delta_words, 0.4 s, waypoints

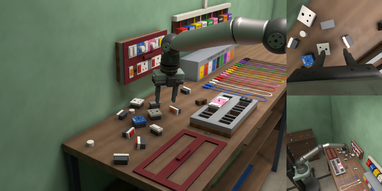R 82 472 1076, -7 99 12, 97 4 24, 55. Base. Camera 546, 0 39 92, 100 1 0

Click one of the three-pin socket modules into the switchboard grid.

R left 42 down 3 near 12 tipaway 3 ccw 2 tipright 2 B500500500
